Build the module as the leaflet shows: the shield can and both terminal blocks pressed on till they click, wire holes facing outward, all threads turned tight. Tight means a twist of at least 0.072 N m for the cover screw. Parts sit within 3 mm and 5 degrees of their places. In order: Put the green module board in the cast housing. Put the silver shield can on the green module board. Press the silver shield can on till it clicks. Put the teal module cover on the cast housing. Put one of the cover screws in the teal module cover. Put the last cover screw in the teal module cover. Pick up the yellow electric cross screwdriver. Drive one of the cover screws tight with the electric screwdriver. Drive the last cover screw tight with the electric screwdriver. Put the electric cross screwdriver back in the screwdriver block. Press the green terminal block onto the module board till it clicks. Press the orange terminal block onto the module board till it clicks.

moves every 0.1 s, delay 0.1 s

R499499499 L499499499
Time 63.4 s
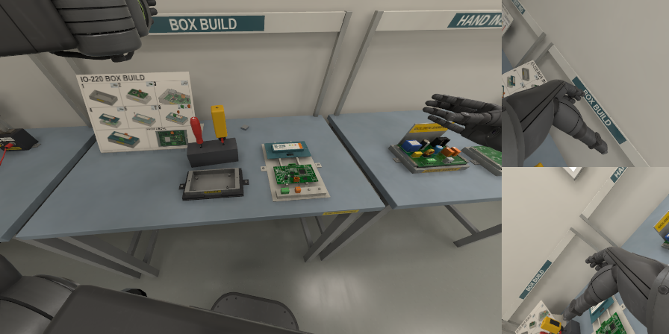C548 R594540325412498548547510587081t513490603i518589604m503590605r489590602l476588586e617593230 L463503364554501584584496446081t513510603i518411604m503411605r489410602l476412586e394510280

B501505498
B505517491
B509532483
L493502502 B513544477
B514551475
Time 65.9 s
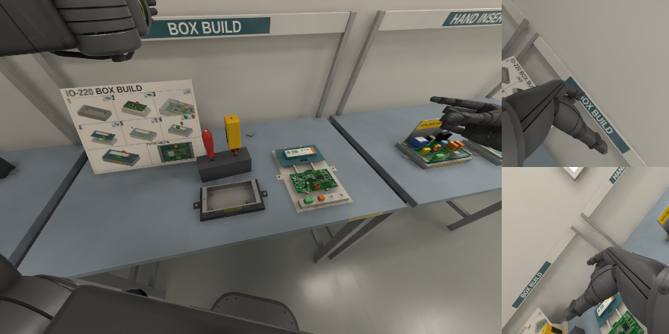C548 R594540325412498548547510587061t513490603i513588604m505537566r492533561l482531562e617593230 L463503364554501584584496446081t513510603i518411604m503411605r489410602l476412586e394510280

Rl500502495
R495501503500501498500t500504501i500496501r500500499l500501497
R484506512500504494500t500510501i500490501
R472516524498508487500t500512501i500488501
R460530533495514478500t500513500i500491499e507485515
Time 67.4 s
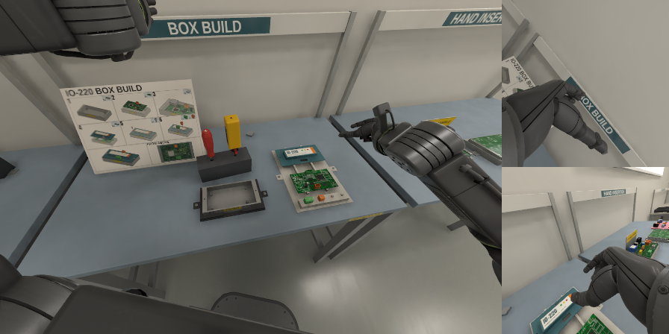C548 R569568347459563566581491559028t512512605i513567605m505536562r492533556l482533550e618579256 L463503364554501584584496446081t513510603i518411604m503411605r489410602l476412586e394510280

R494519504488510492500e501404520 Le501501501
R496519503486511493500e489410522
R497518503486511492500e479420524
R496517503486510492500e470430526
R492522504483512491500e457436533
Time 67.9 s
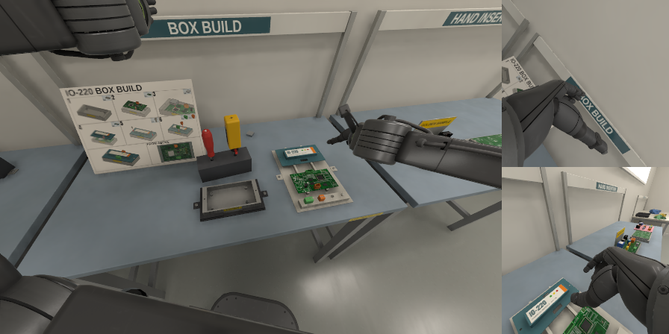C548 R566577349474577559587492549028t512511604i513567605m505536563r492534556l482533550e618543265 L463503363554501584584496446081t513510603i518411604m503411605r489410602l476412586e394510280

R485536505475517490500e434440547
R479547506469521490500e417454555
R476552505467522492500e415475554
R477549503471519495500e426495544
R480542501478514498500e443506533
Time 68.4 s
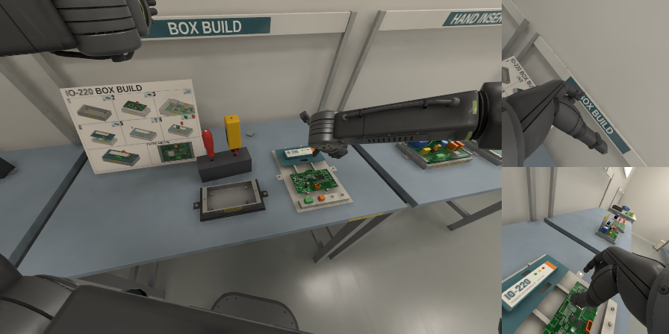C548 R560594351495595530596496528028t512511604i513567605m505536563r492534556l482533550e594522283 L463503364554501584584496446081t513510603i518411604m503411605r489410602l476412586e395510280

R486532499485509500500e460508522
R492518498e477506512
hold
R499502499
R500500499
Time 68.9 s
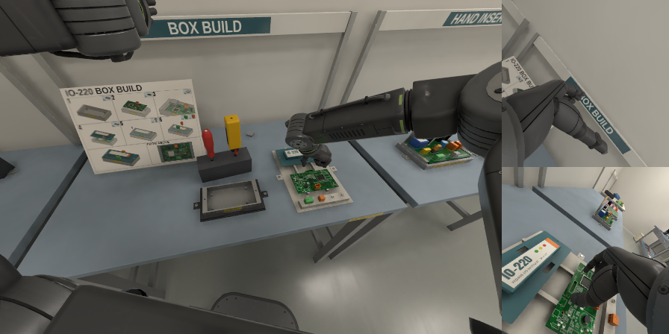C548 R555605350498599514598500518028t512511604i513567605m505536563r492534556l482533550e578523292 L463503363554501584584496446081t513510603i518411604m503411605r489410602l476412586e394510279

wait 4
R502499498
hold
hold
hold
R502513499500502500500
R503526499
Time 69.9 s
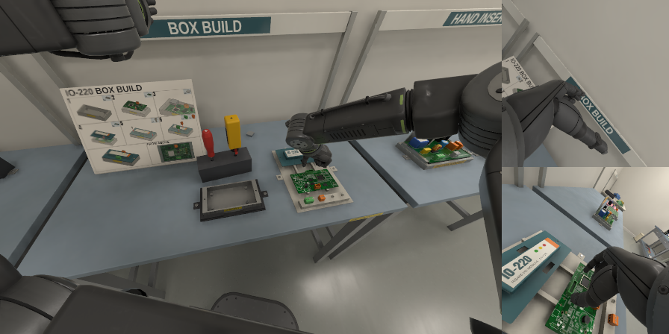C548 R556605350498599514598500519028t512511604i513567605m505536563r492534556l482533550e578523292 L463503363554501584584496446081t513510603i518411604m503411605r489410602l476412586e394510279

R503531498500502500500
R503526498
R502517498
R501510498
R500505499
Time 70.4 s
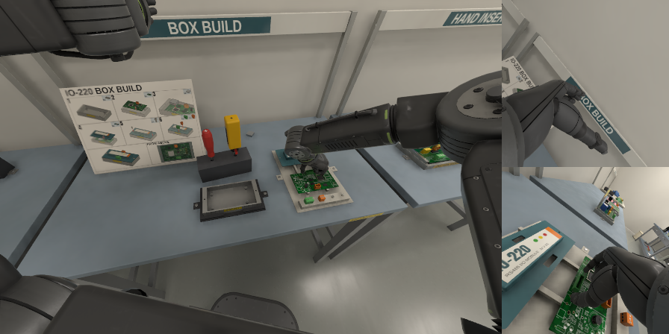C548 R556614350498599514599500516028t512511604i513567605m505536563r492534556l482533550e577529295 L463503363554501584584496446081t513510603i518411604m503411605r489410602l476412586e394510279

hold
hold
hold
hold
Rt500506500i500495500
hold
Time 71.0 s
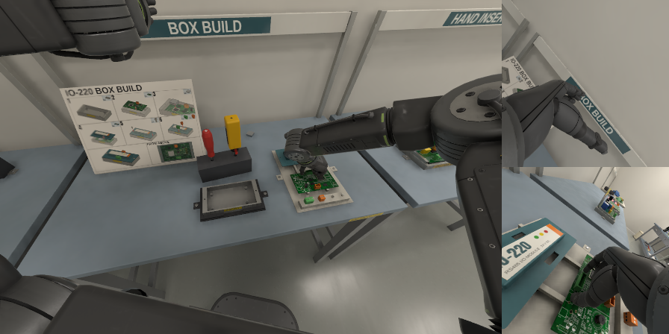C548 R556616350498599514599500516028t512511604i513567605m505536563r492534556l482533550e577530295 L463503363554501584584496446081t513510603i518411604m503411605r489410602l476412586e394510279

Ri500495500
Rt500504500i500495500
Rt500504500i500495500
Rt500504500i500495500
Rt500504500i500495500
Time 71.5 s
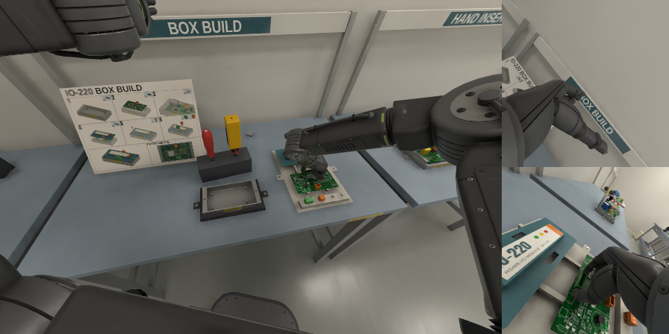C548 R556616350498599514599500516017t513519605i513559605m505536563r492534556l482533550e577530295 L463503363554501584584496446081t513510603i518411604m503411605r489410602l476412586e394510279

Rt500502500i500499500
Rt501506498i501493498m500500499r500500499l500500499
Rt501513497i502487496m500500497r500500498l500500498
Rt501518495i502482494r500500497l501500498
Rm500500497l501500498
R501496499496500499500i502483495m500500497r500500498l501500498
R501490501489500498500r500500498e489498503
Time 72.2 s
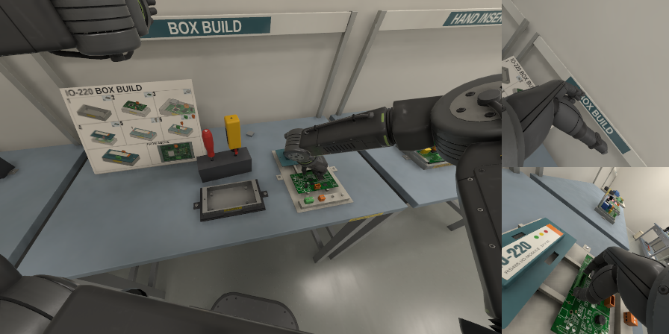C548 R556616350498599514599500516013t512521604i512557605m505537560r492533553l482533548e577530295 L463503363554501584584496446081t513510603i518411604m503411605r489410602l476412586e394510279

R500485502483500497500m500500497r500500498l500500498e480494504
R500482502479500496500e468489505
R498475501482496497500t502518495m500500497r500500498l500500498e469481501
R496464499489490497500e482473494
R491450496495479499500m500500498r500500498l500501498e497462484
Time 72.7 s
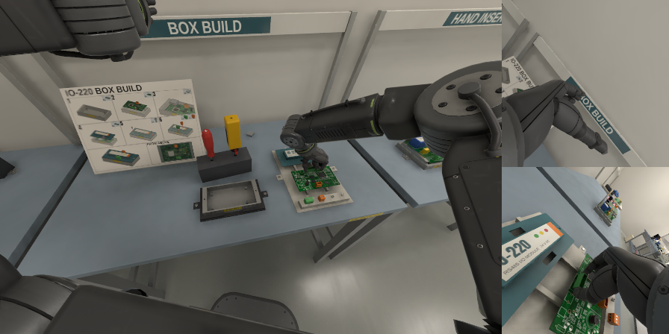C548 R556611350502600492599500517013t512521604i513556605m506537555r492533551l482533546e569527296 L463503363554501584584496446081t513510603i518411604m503411605r489410602l476412586e394510279

R486438491499468499500e509454475
R480434488500459500500e515451468
R474435485500454500500m500501499r500501499l500501499
R469441483500452500500
R466448481500451500500
